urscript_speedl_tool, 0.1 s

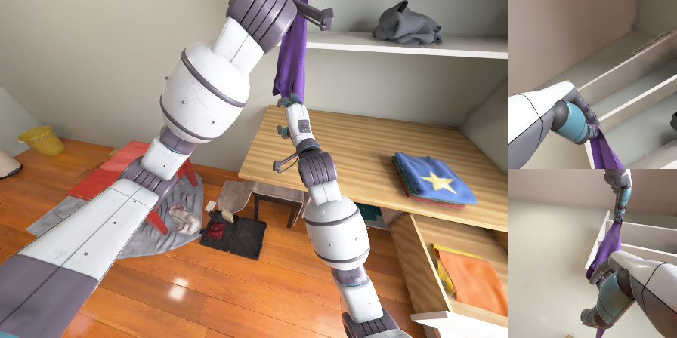R 98 303 550, -23 39 89, 4 -91 41, 59, tips 22 18 153, 30 97 155, 6 98 155. L 112 -31 576, 32 27 91, -8 96 -26, 0, tips 21 -49 153, 30 -64 155, 6 -60 154. Base. Head 0 46. Camera 1354, 0 72 69, 100 0 0

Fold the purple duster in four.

speedl(in_tool([0.000, 0.000, 0.000, 0.00, 0.00, 0.00]), a=5) # right
rq_move(130) # right
set_thumb([0.000, 0.000, 0.000]) # right
set_index([0.000, 0.000, 0.000]) # right
set_middle([0.000, 0.000, 0.000]) # right
speedl(in_tool([0.000, 0.000, 0.000, 0.00, 0.00, 0.00]), a=5) # left
rq_move(255) # left
set_thumb([0.000, 0.000, 0.000]) # left
set_index([0.000, 0.000, 0.000]) # left
set_middle([0.000, 0.000, 0.000]) # left
set_base([0.000, 0.000, 0.00])
set_head([0.00, 0.00])
